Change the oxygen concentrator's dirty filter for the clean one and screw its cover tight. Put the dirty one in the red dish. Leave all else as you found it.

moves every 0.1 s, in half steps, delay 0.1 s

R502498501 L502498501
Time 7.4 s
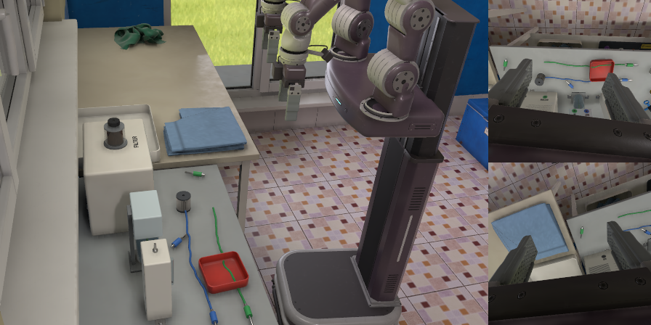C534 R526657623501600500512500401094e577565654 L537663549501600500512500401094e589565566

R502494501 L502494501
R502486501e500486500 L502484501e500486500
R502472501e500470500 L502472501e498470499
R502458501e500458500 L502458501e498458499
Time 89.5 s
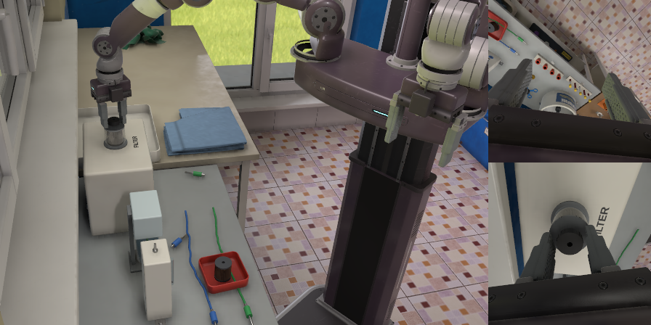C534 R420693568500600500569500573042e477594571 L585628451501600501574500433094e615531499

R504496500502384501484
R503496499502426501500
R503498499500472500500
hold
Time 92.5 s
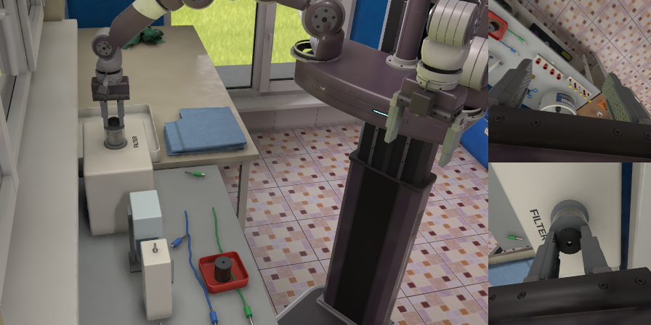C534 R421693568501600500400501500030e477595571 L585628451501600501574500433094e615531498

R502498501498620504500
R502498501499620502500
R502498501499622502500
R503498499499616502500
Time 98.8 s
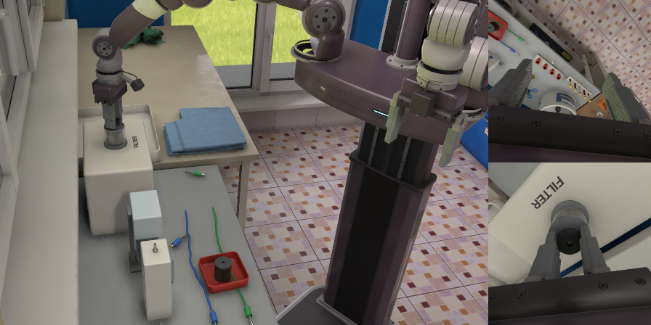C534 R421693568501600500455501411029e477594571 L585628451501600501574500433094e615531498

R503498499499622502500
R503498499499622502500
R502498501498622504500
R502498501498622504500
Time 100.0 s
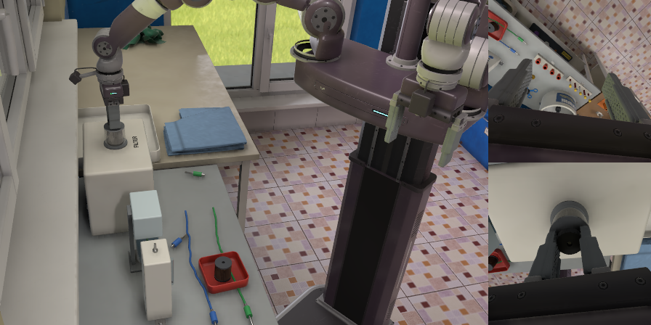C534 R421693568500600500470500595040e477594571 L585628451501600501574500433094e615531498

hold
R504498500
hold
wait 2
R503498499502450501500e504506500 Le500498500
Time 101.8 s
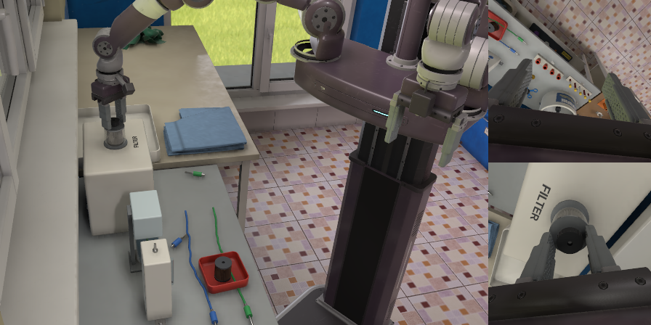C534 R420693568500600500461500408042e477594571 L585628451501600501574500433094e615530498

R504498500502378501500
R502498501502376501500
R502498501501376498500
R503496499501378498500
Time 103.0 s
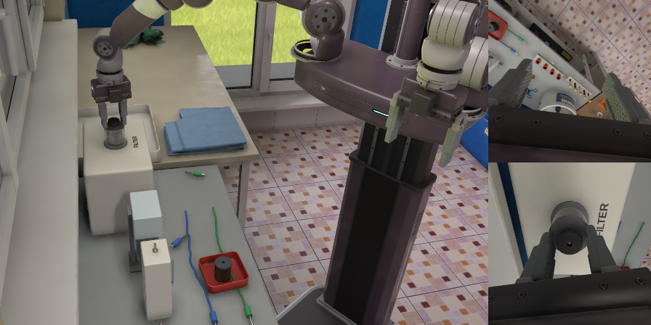C534 R421693568500600500576500565042e477594571 L585628451501600501574500433094e615530498

R502496501502384501484
R502496501500426500500
R504496500500472500500
hold
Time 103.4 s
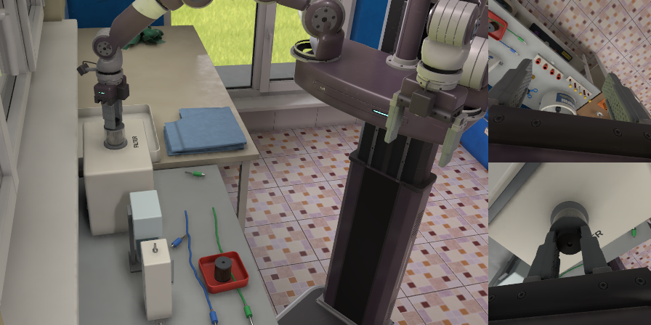C534 R420693568500600500521500598030e477594571 L585628451501600501574500433094e615530498

hold
R504498500500500500494
hold
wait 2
R504498500500548500500
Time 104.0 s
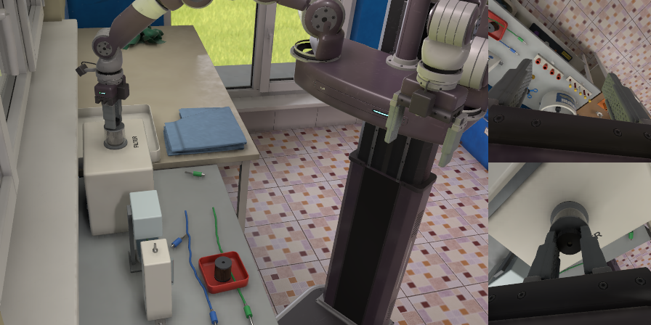C534 R420693568500600500520500598030e477594571 L585628451501600501574500433094e615530498

R504498500499598502500
R504498500499620502500
R504498500499622502500
R504498500498622499500
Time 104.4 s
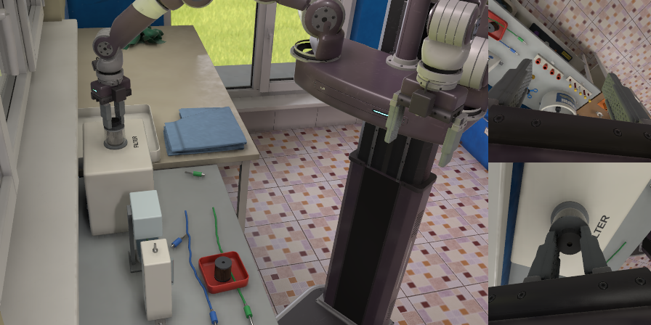C534 R421693568500600500583500556030e477594571 L585628451501600501574500433094e615530498

R503498499498622499500
R503498499497622501500
R503498499499622502500
R503498499499622502500
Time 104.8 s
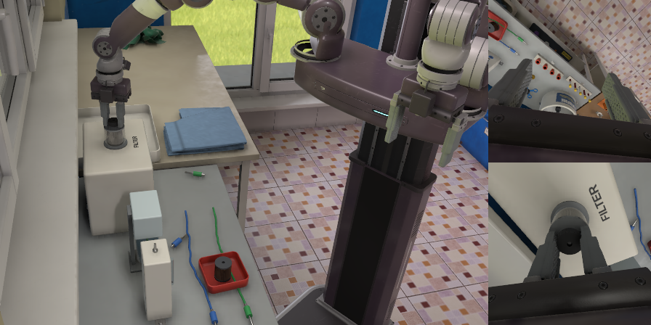C534 R421693568500600500596500472030e477594571 L585628451501600501574500433094e615530498

R503498499500620500500
R503498499499620502500
R503498499499622502500
R502498501497622501500
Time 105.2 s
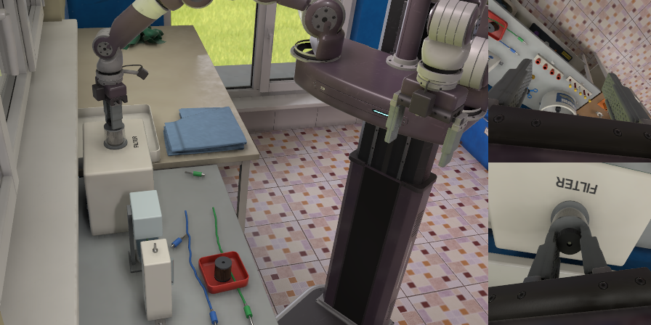C534 R421693568500600500540500408030e477594571 L585628451501600501574500433094e615530498

R502498501497622501500
R502498501499622502500
R502498501500622500500
R503498499500622500500
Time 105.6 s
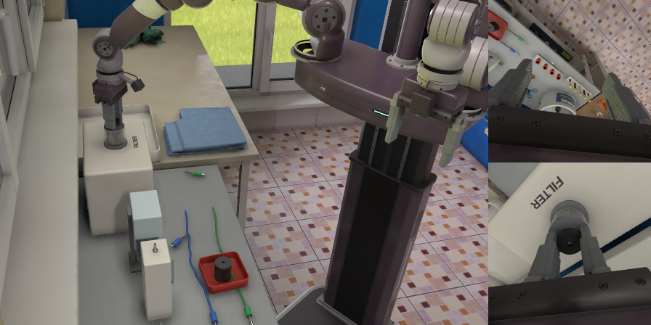C534 R421693568500600500455500411029e477594571 L585628451501600501574500433094e615530498

R503496499499622502500
R503496499499622502500
R503498499499622502500
R503498499499622502500
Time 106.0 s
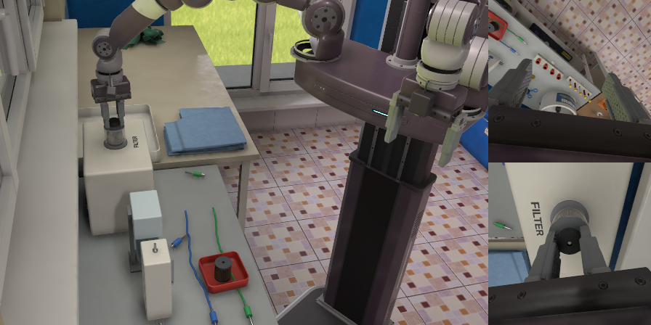C534 R421693568501600501403501478029e477594571 L585628451501600501574500433094e615530498

R503498499499622502500
R502498501498622504500
R502496501498620504500
R502496501499620502500
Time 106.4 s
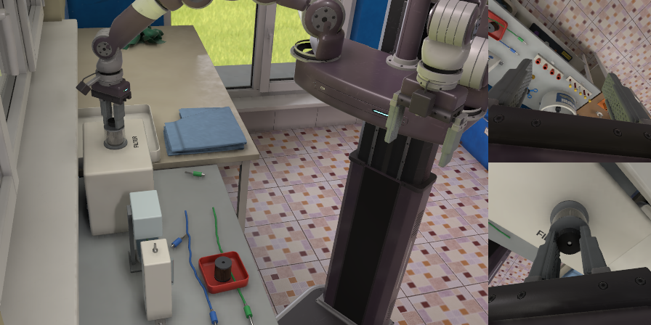C534 R421693568501600500420500560029e477594571 L585628451501600501574500433094e615530498

R502496501499616502500
R503496499499584502500
R503496499499546502513
R503496499500518500500
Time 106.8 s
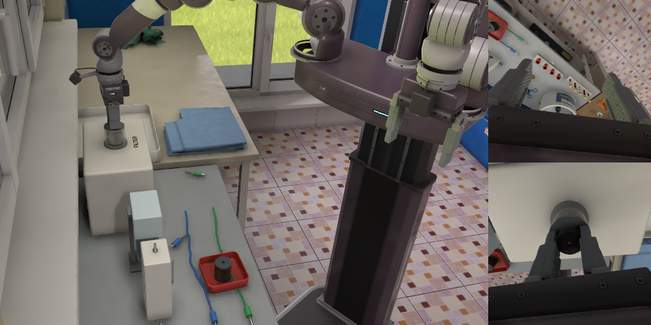C534 R421693568500600500470500595029e477594571 L585628451501600501574500433094e615530498

hold
hold
hold
hold
R504498502502452501500
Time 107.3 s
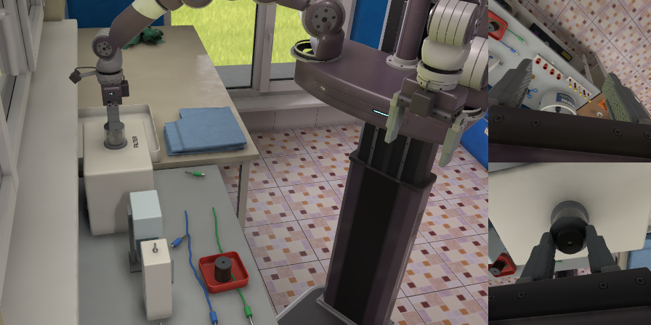C534 R421693568501600500472500596042e476594571 L585628451501600501574500433094e615530498

R504498502502404501500
R503498499500382500500
R503498499500382500500
R502498501500382500500e504506500 Le498500499
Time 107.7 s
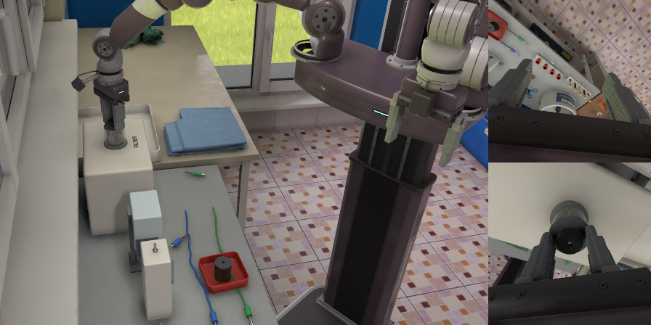C534 R421693568500600500414500550042e477594571 L585628451501600501574500433094e615530498

R502496501500382500500
R504496500500380500500
R504496500500380500500
R503498499500382500500
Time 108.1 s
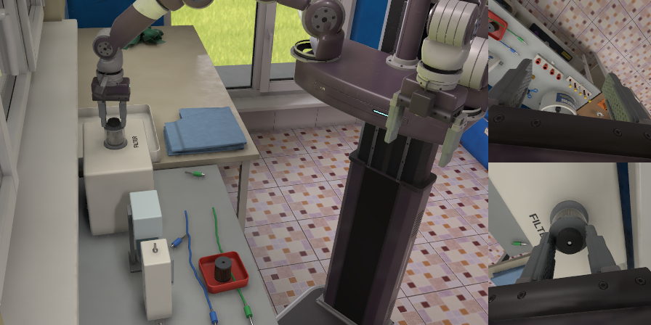C534 R421693568500600500406500467042e477594571 L585628451501600501574500433094e615530498

R502498501503382499500
R502498501503382499500
R503498499500380500500
R504498500500380500500
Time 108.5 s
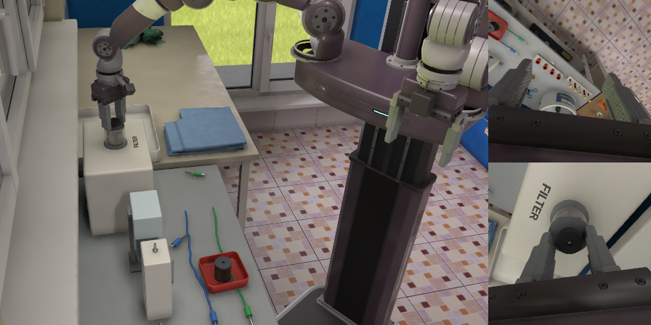C534 R420693568500600500463500407042e477594571 L585628451501600501574500433094e615530498

R504498500500382500500
R504496500501382498500
R502496501503382499500
R502498501502380501500
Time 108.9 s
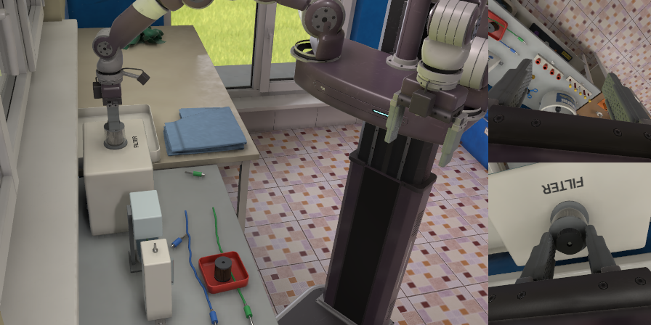C534 R421693568500600500546500411042e477594571 L585628451501600501574500433094e615530498

R503498499500380500500
R504496500500382500500
R504496500500390500460
R502498501502428501460
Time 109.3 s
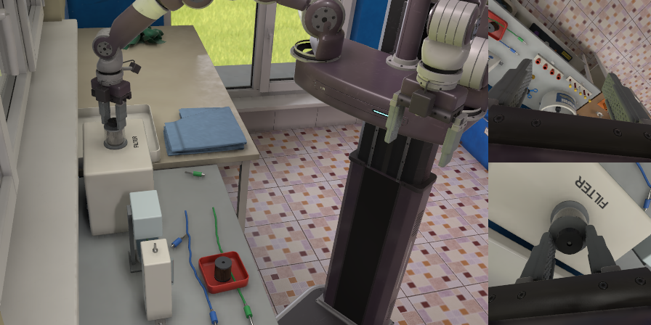C534 R421693568500600500597500475036e477594571 L585628451501600501574500433094e615530498

R502498501502472501463
hold
R503498499500508500500
R503498499500546500500
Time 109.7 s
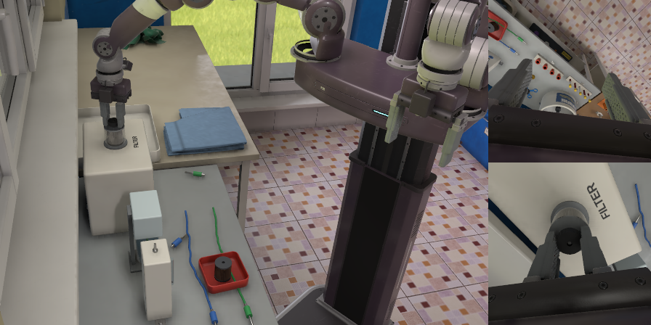C534 R421693568500600500599500486030e477594571 L585628451501600501574500433094e615530498

R503498499500588500500
R503498499499610502500
R503498499499614502500
R503498499499616502500
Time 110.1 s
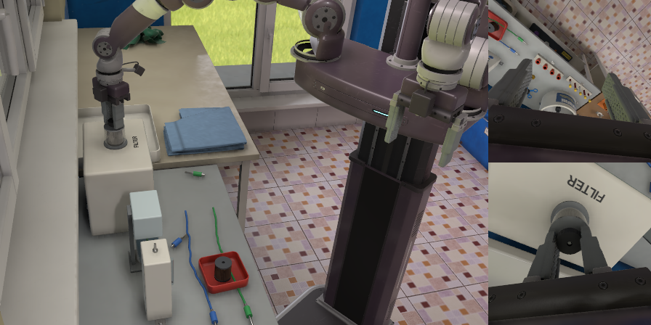C534 R421693568500600500566500424030e477594571 L585628451501600501574500433094e615530498

R502498501499616502500
R502498501499614502500
R502498501499614502500
R502498501499614502500
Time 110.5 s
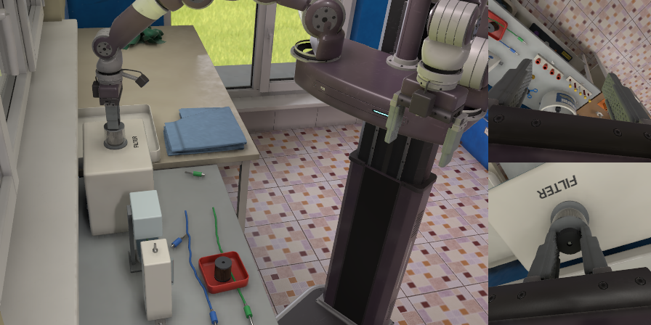C534 R421693568501600500489500401030e477595571 L585628451501600501574500433094e615530498

R502498501499616502500
R502498501499616502500
R502498501499614502500
R502498501499614502500
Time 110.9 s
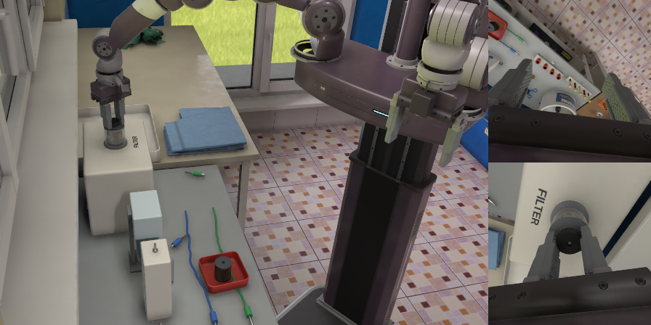C534 R421693568500600500419500441030e477594571 L585628451501600501574500433094e615530498

R503498499499608502500
R503498499499570502500
R503498499500530500500
R503498499500508500500
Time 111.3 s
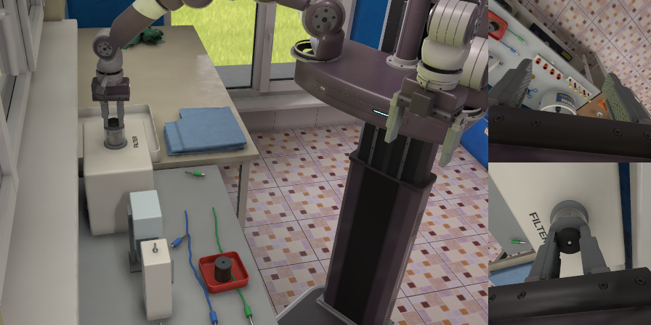C534 R421693568500600500401500487028e477594571 L585628451501600501574500433094e615530498

hold
R503498499499506502500
R503498499499528502500
R503498499499550502500
R503498499499542502500
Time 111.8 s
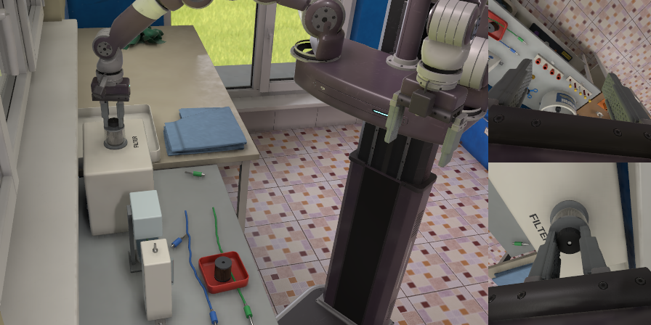C534 R421693568500600500400500498028e477594571 L585628451501600501574500433094e615530498

hold
hold
R503498499500506500500
hold
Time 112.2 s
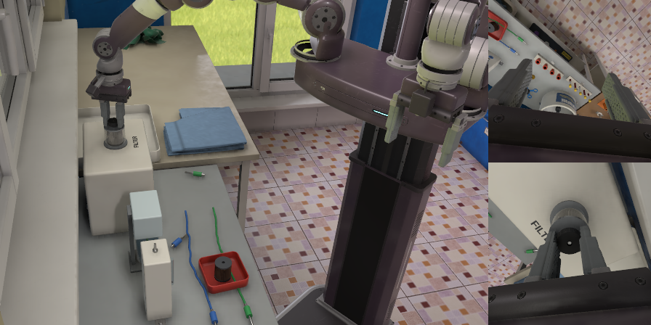C534 R421693568500600500401500510029e477594571 L585628451501600501574500433094e615530498

hold
R503498499500506500521
hold
hold
hold
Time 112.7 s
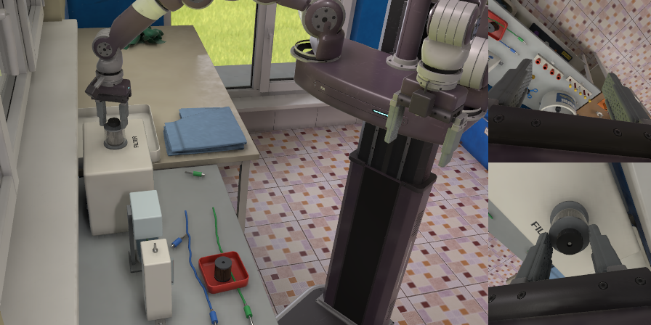C534 R421693568500600500401500512050e477594571 L585628451501600501574500433094e615530498

R504492502
R504470502
R509446500499500502540
R531428501499500502540
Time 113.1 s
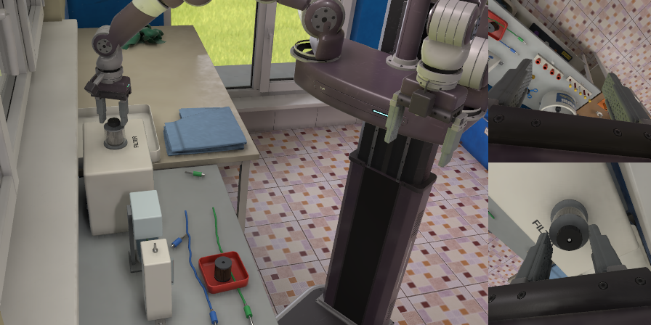C534 R421688568500600500401500513055e478590571 L585628451501600501574500433094e615530498

R557424504500500500539
R582434503
R597450505
R591466504
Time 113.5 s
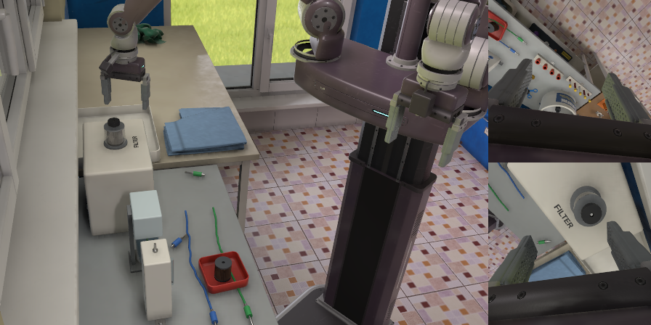C534 R435675569499600500401499513094e487570572 L585628451501600501574500433094e615530498

R569476503
R538486500
R515494501
hold
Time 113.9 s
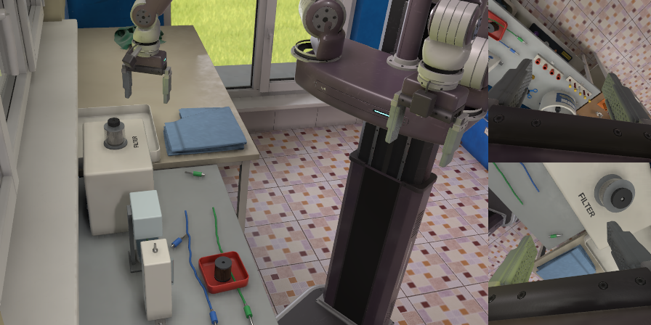C534 R445672569499600500401499513094e493563572 L585628451501600501574500433094e615530498

hold
hold
hold
hold
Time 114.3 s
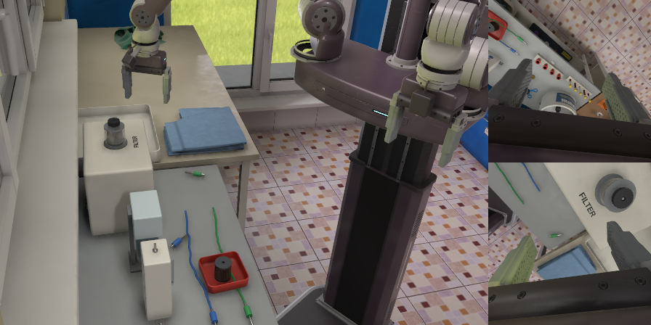C534 R444672569500600500401500513094e493564572 L585628451501600501574500433094e615530498

hold
hold
hold
hold
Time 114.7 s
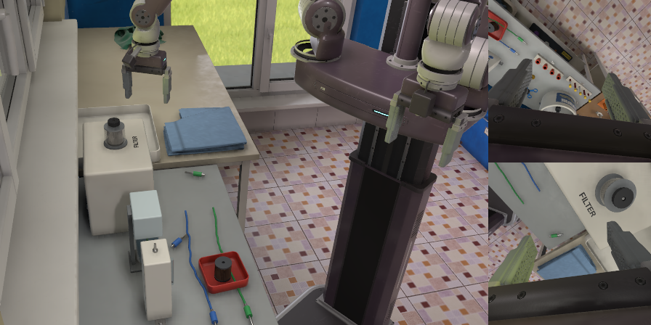C534 R444672569500600500401500513094e493564572 L585628451501600501574500433094e615530498

hold
hold
hold
hold
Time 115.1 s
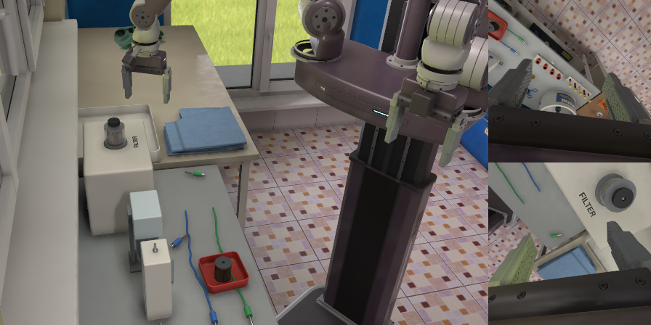C534 R444672569500600500401500513094e493564572 L585628451501600501574500433094e615530498

done
